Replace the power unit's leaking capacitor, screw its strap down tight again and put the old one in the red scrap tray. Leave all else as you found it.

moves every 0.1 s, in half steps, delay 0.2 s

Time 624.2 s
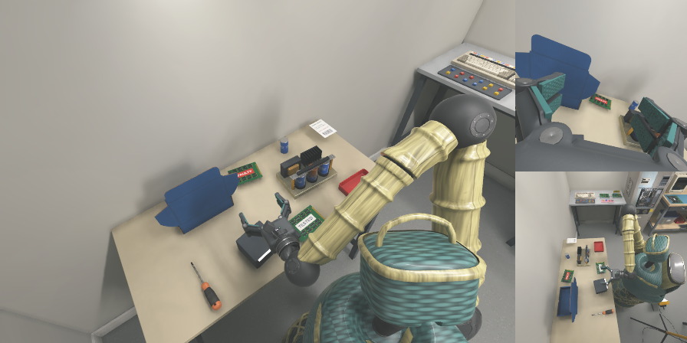C550 R486674359455517588588491547112e599601362

hold
R500498500
R500492500e500492500
R500484500e500482500
R500476500e497474501
R500468500e499468502
R500460500e500462500
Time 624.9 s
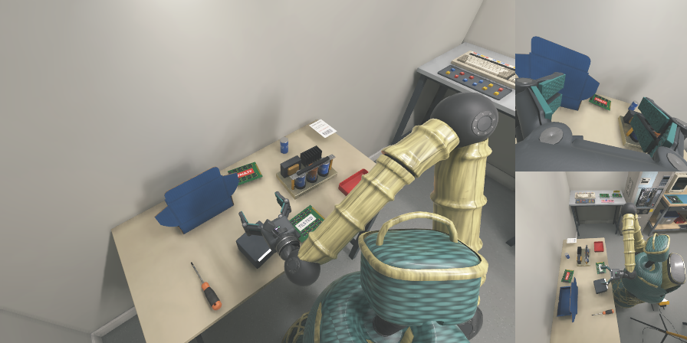C550 R486672360455517588588491547112e599599362

R500454500e503458499
R498448499e505456498
R498450499e505456498
R500456500e501458498
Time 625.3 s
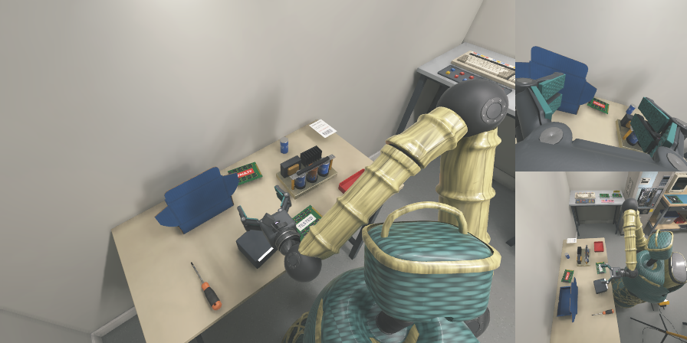C550 R486663360455517588588491547112e600591362

R500460500e500460500
R500462500e500460500
R500458500e500460500
R500460500e497460501
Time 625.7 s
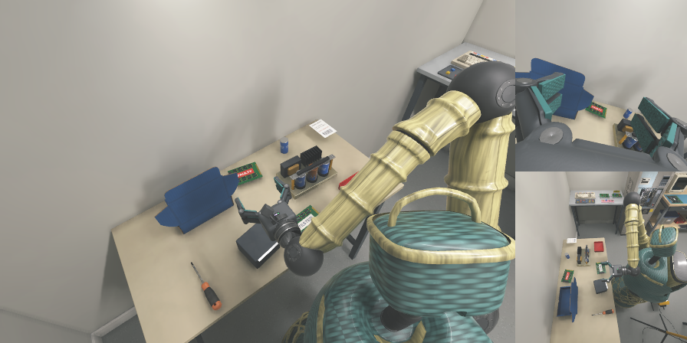C550 R486653360455517588588491547112e600581362

R498460499e497458501
R498458499e500458500
R501458498e500458500
R501458498e500458500
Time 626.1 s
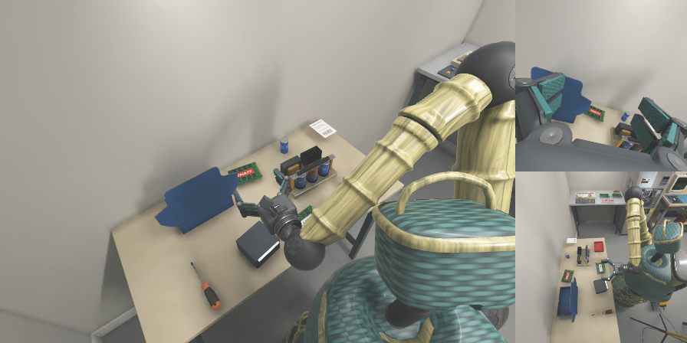C550 R486644360455517588588491547112e600572362

R500458500e500458500
R500462500e498460499
R500460500e500460500
R500460500e500460500
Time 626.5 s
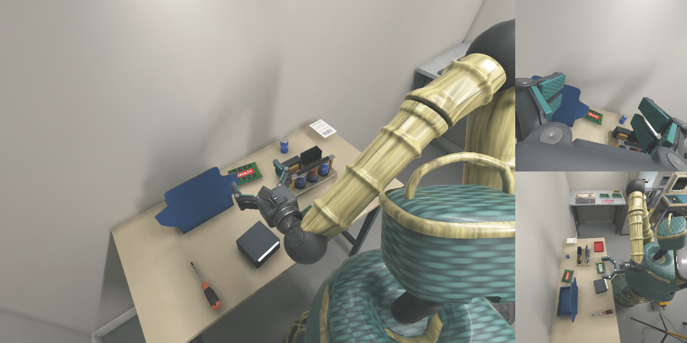C550 R486635359455517588588491547112e600563362

R500458500e500460500
R498460499e498458499
R498460499e498460499
R500460500e500460500
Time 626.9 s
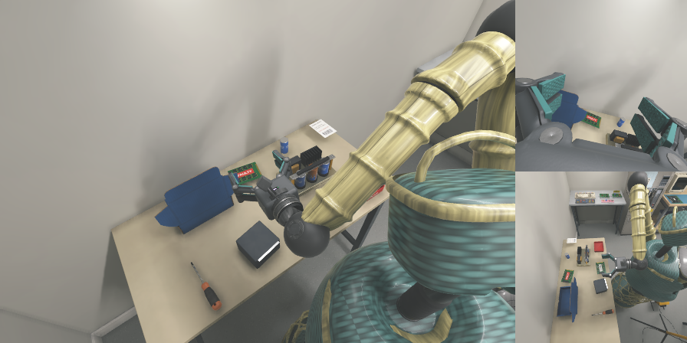C550 R486626360455517588588491547112e600554362

R500460500e500460500
R500460500e500460500
R500460500e500460500
R500460500e500460500
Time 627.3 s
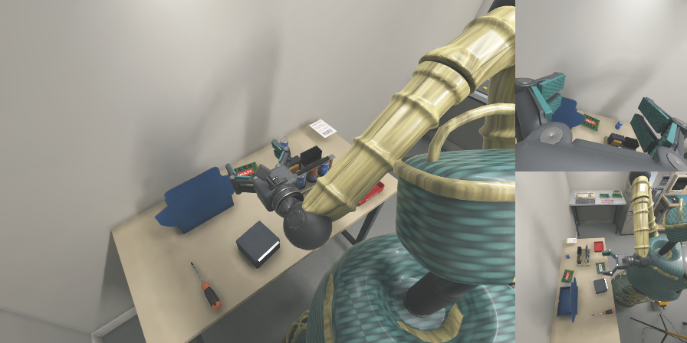C550 R486617360455517588588491547112e600545362

R500460500e500460500
R500462500e497460501
R498462499e497458501
R498464499e496460500
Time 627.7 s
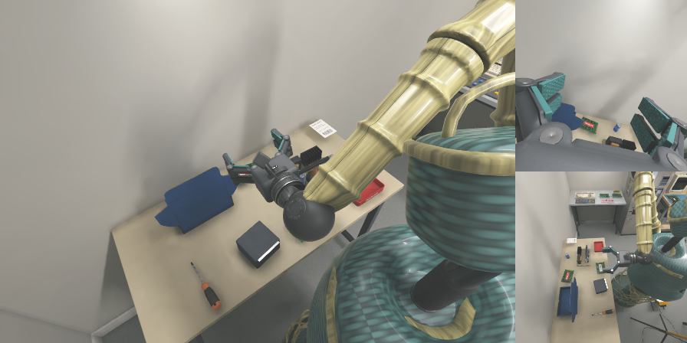C550 R486608360455517588588491547112e600536362

R500470500e493462501
R500478500e495472502
R500486500e497484501
hold
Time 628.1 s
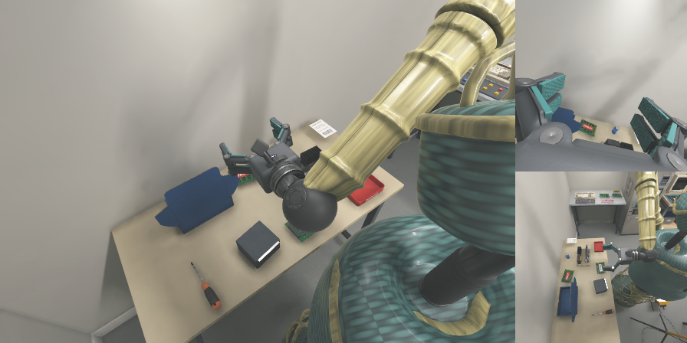C550 R486600359455517588588491547112e599528362

hold
hold
B497500504
B490500515
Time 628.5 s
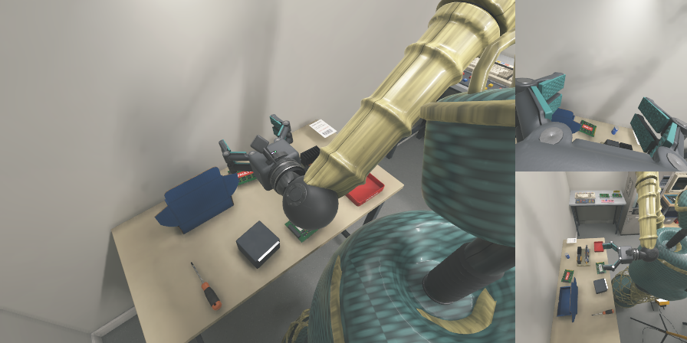C550 R486599360455517588588491547112e599526362

B481500529
R497498492 B473499543
B465498555
B459498563
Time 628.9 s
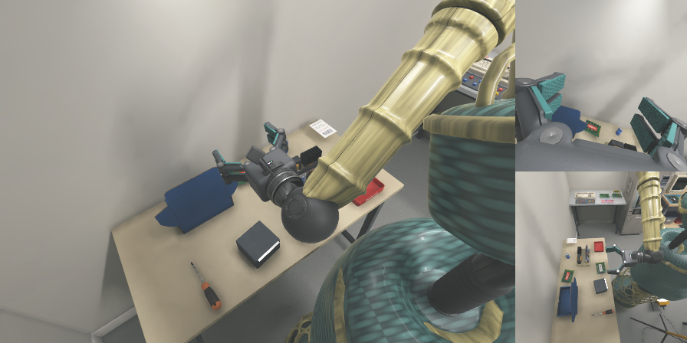C550 R481599350450517585585491552112e596526360

R500498496 B455497568
B452497572
B453497571
B455497568
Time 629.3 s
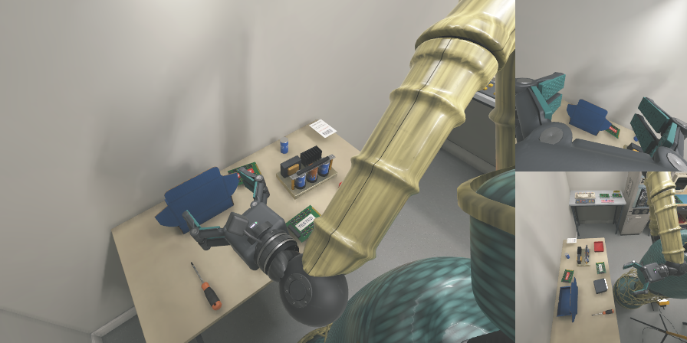C550 R471599315434517573573491568112e581526348

B459497561
B465498552
R501500503 B472499540
B481499527
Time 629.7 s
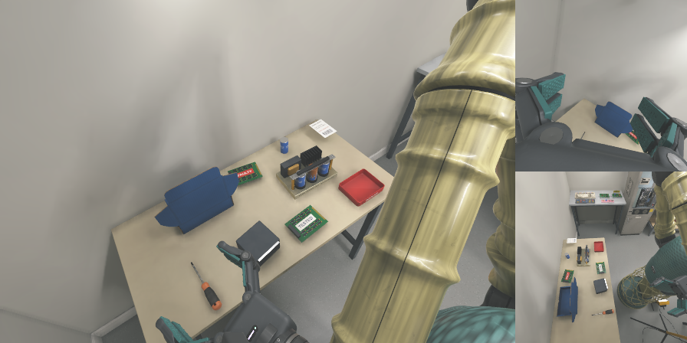C550 R468599278421517559558491581112e569526332

R499500506 B491499514
R498500508
hold
hold
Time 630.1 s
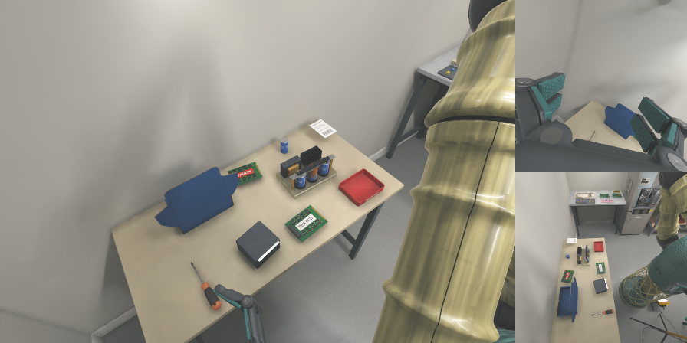C550 R469599265417517553552491585112e565526325

hold
hold
hold
hold
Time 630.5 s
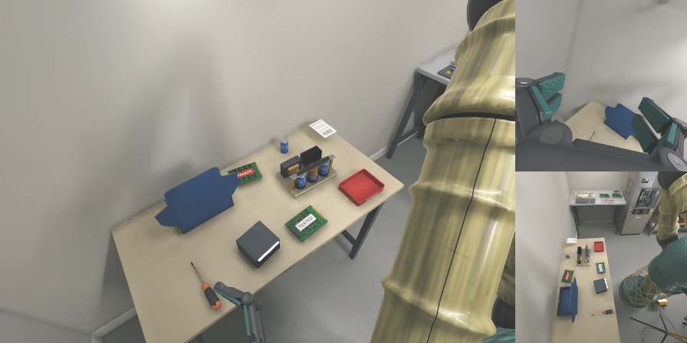C550 R469599265417517553552491585112e566526325

hold
hold
Re495504506 B500500500
Re481520522
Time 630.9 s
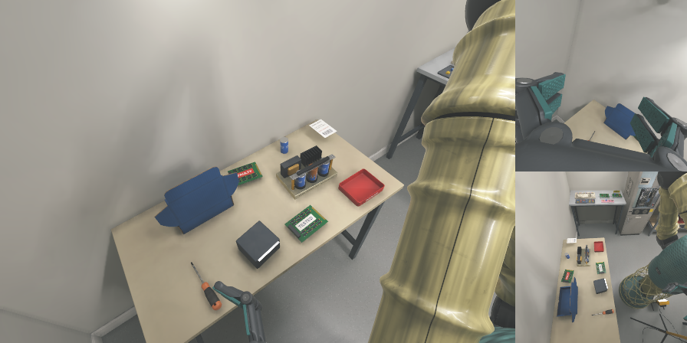C550 R469599266417517553552491585112e565526325

Re467534538
Re463540542
Re462542540
R500498500e463544538
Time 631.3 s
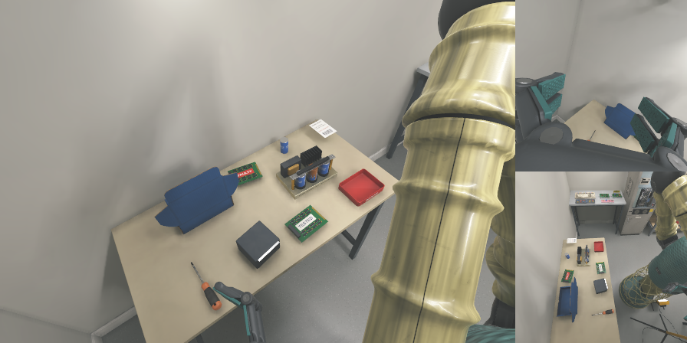C550 R469599266417517553552491585112e562530330

Re463546538
Re463544532
hold
hold
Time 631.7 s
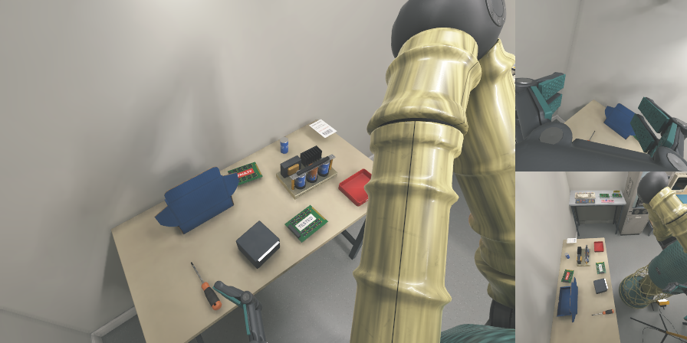C550 R469599266417517553552491585112e554539339

Re497504503
hold
hold
hold
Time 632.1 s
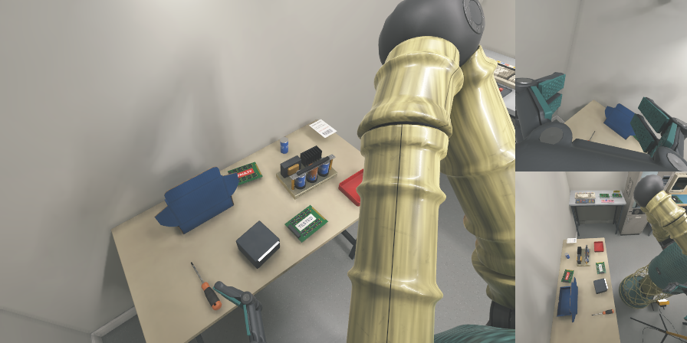C550 R469599265417517553552491585112e551543341

R491542514499502497460e511476476
R481582531495506496460e514462456
R476596537493508492460e488488473
R475596539491508491460e462526502
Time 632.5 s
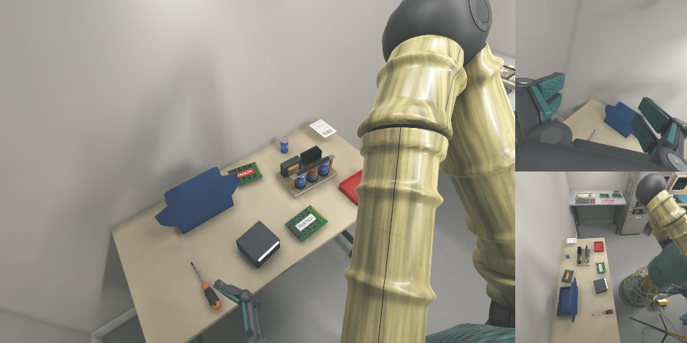C550 R468605268418518554553491584109e551541339

R474598543489508490470
R476598542490510489500
R480596539490512489500
R479596536490512489500
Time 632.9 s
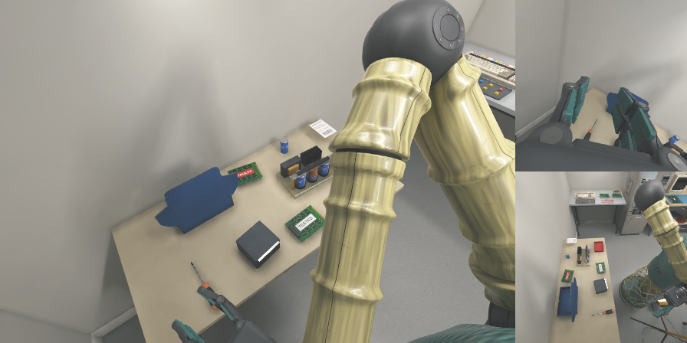C550 R462626277422527557558493581049e545544338

R476596537488512488500
R477596540487512490500
R479596541487512490500
R478594538487512490500e470560526
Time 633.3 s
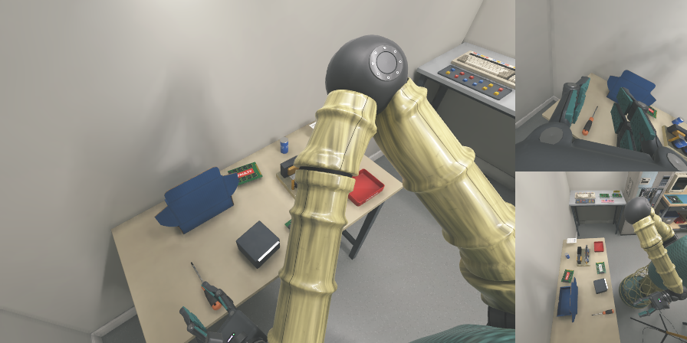C550 R457647286431538561565495576049e535557343

R479594536487512490500e471562524
R478594538486512491500e476566528
R478596538486512491500
R478596538486510491500
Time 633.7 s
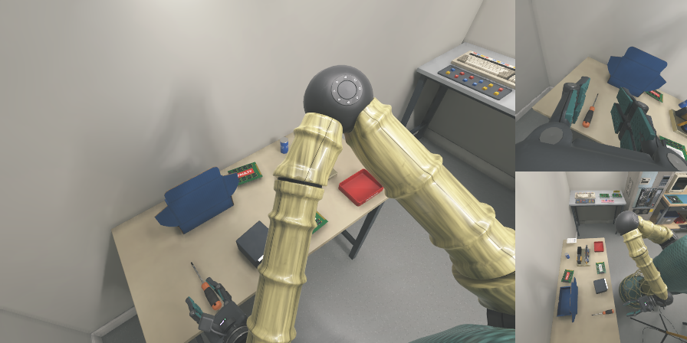C550 R453668294440548564571497570049e527571349

R480596533488510492500
R485598528488510492500
R488600521490508493500
R491602515491508496500e476570509
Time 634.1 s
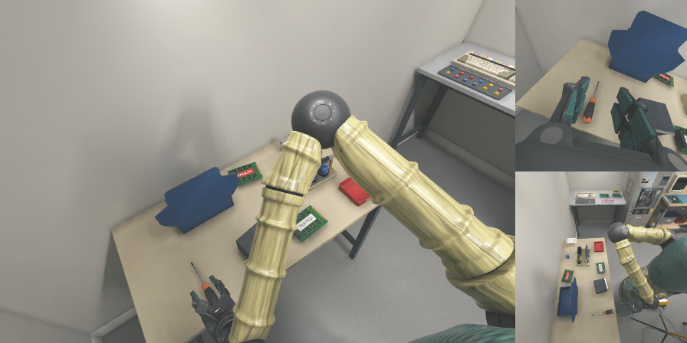C550 R448690302448557563577499564049e522587355

R496600509493506497500
R498588504493504497500
R500554500
hold
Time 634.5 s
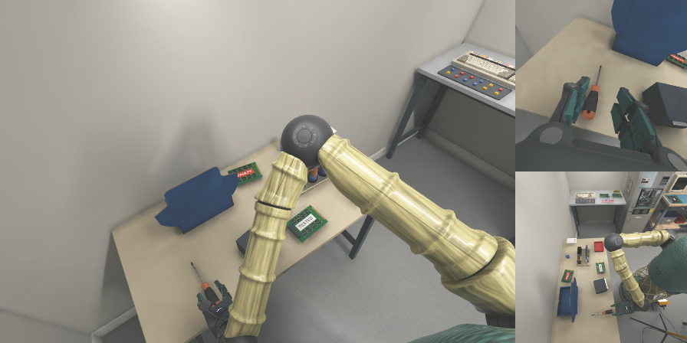C550 R447712305454563562580500560049e517603357

R501498498500500500500
R501498498
R498504499
R492528503
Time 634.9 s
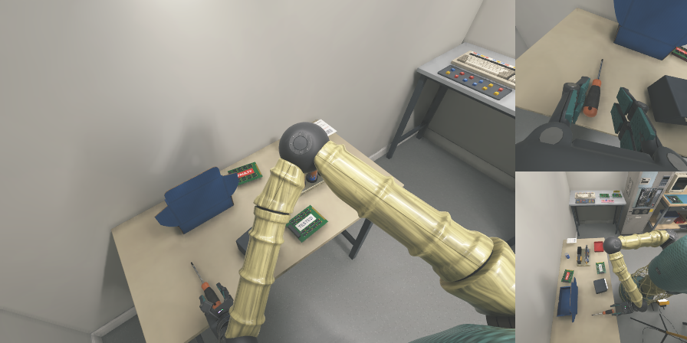C550 R447717305454564562581500559049e516608357

R486552507501498498500
R482562509
R483556508
R490546507
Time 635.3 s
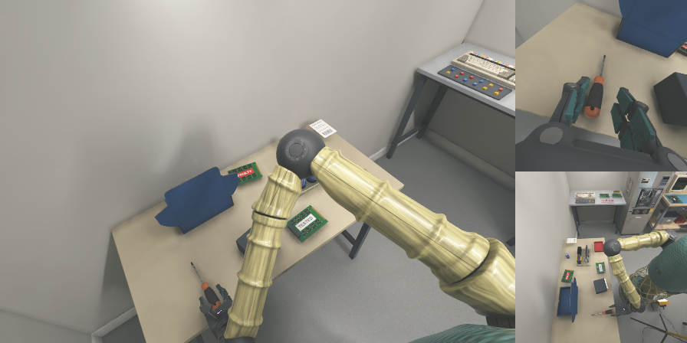C550 R445724307455564562580499560049e514613356

R495534506e492520494
R498518504
hold
hold
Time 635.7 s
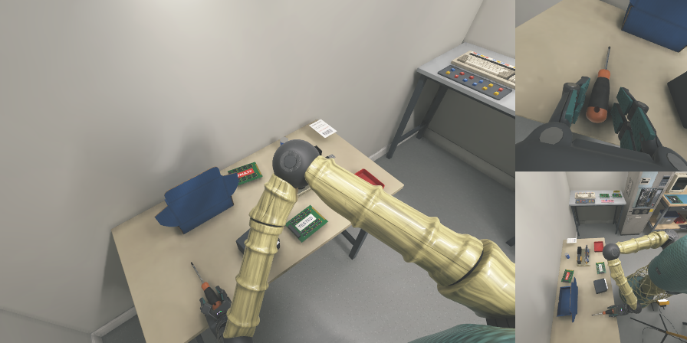C550 R442734308455564562580499560049e512620355

R500500500
R500500500500500500460
R500500500500500500490
R500500500500500500460
R500502500500500500490
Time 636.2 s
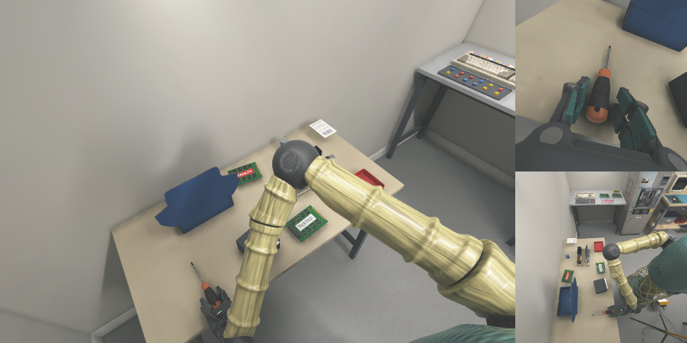C550 R443734308454564562580499560046e511620355

R500500500500500500490
R500502500500500500490
R500496500500500500490
R499474502498500499490
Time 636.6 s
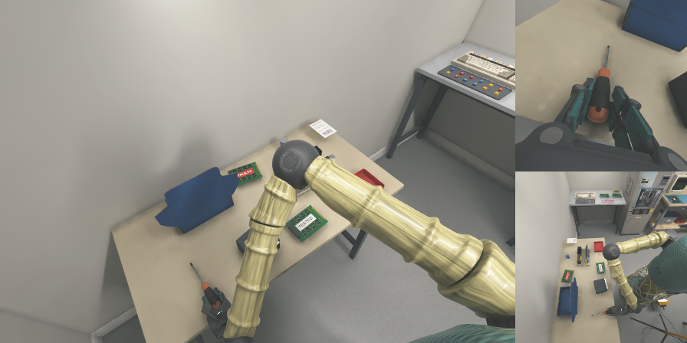C550 R443734308454564562580499560032e511620355

R497442501496500498500
R499406502494500495500
R499380502489500495500e547412526
R497368505483500499500
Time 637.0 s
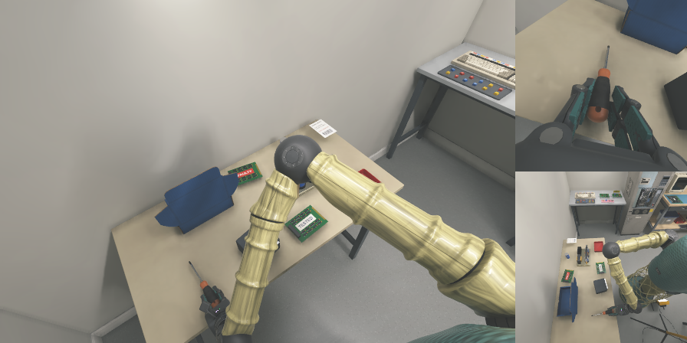C550 R442728308455566561580500560032e514616357

R500368509479502502500
R518378524476504504500
R537388539473506505500e617440565
R563416558468506507500e638412553
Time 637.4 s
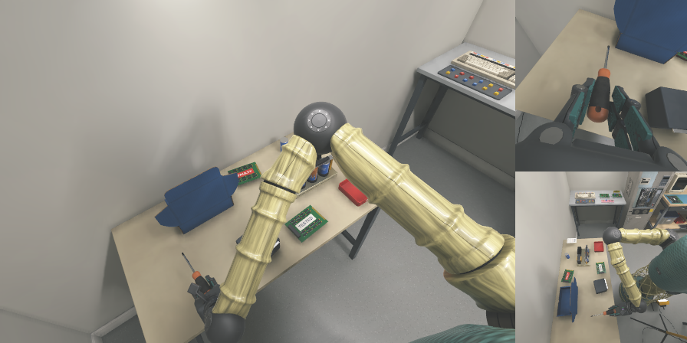C550 R442701309457573552581505559032e527598364

R583442574464508507500e657380533
R590456581462512507500e666378517
R589462583460514506500e666392504
R583466583460516506500e658406492
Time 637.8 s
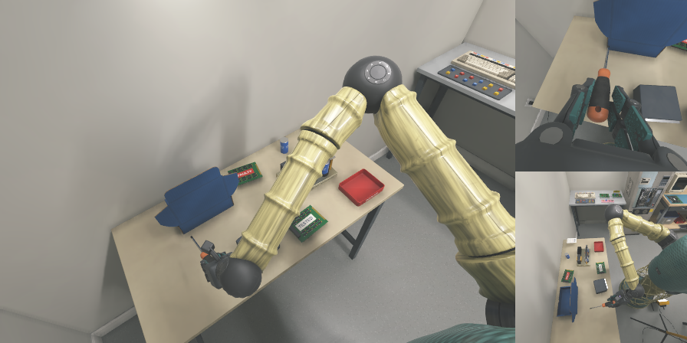C550 R455682321455581536582523552032e556579375

R577468577463516505500e650444499
R572468577464518506500e653498522
R572468582464520506500
R575470585463522505500
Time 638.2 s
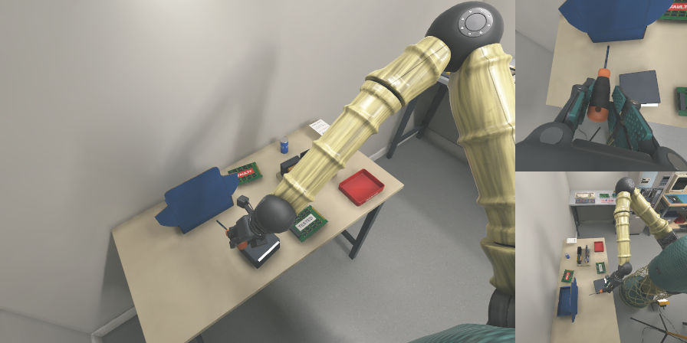C550 R473675338453587516585540533032e591561376

R574472587461524504500
R574472587461526504500
R576474593461530504500
R578474598460532501500
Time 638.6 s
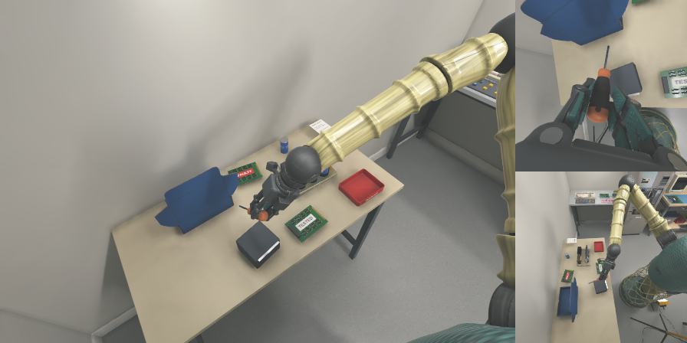C550 R489668356450587499587550505032e625571383

R581476601461534499500
R579478601463536498500
R579480601464538497500
R580482599465538495500e576558483
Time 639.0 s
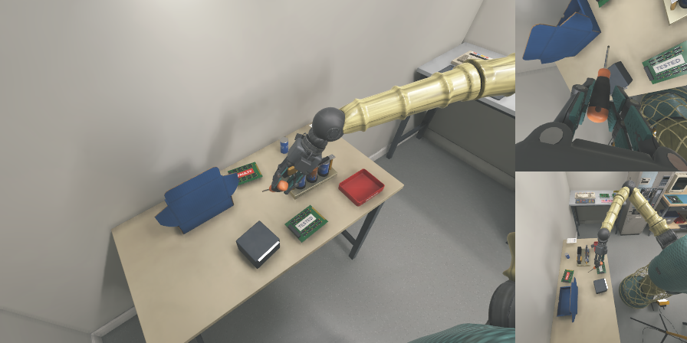C550 R506662377447583486583548470032e655589384

R581484601468538494500
R581488601470538493500
R581490601472538489500
R584492600475536488500
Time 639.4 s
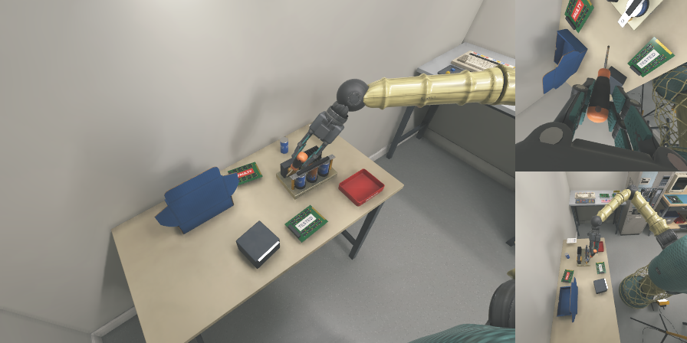C550 R524658399443580479570534437032e673602380

R584492599477534487500
R587494598479534488500
R589496594484532488500
R587502589485528489500
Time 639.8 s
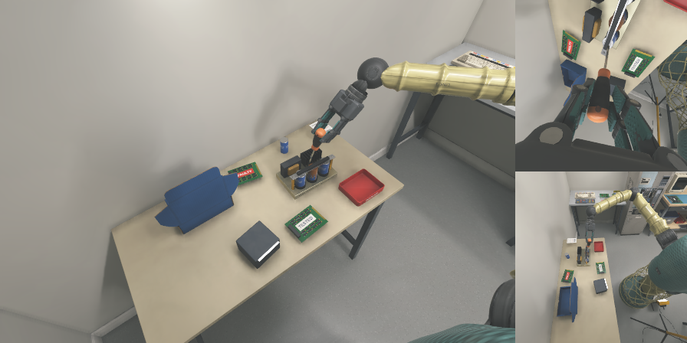C550 R543656421443579478551514415032e682608376

R576516573491522491500
R560528552496514494500
R532520526498508495500
R509506509
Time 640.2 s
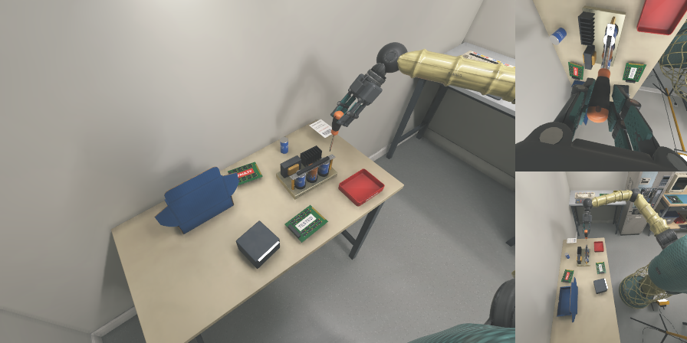C550 R562657439443580481534501406032e687612373

hold
hold
hold
hold
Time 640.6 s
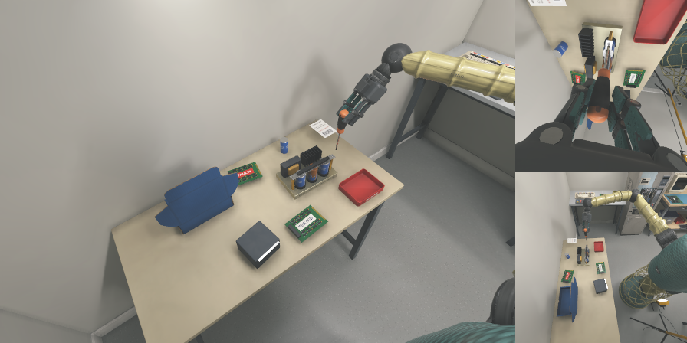C550 R566660443444581482530499405032e688613373

R494496493
R493496492
hold
hold
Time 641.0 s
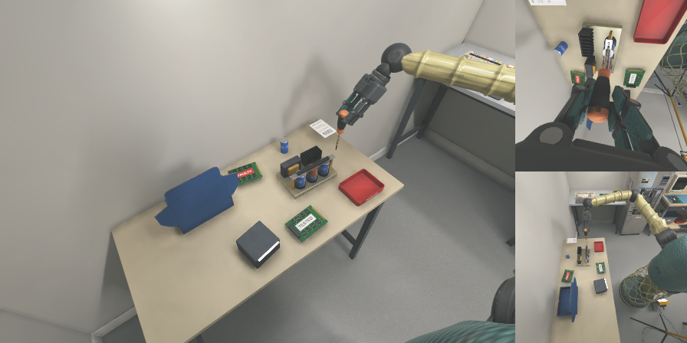C550 R566660443444581482530500405032e687613373

hold
hold
R499512506497496501500
R497526512495492502500
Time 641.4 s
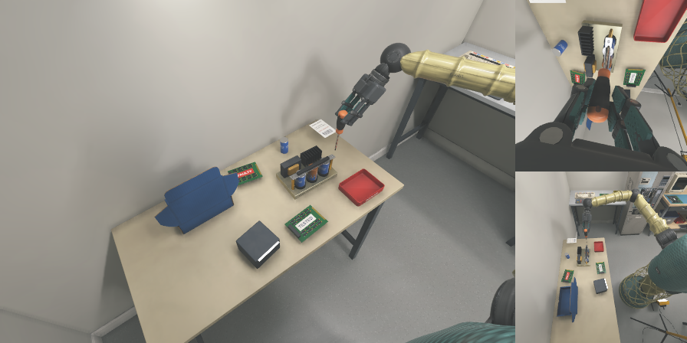C550 R565660442445581482530500405032e687613373

R493532510496492500500
R494530504
R495526497500498500500
R498520495
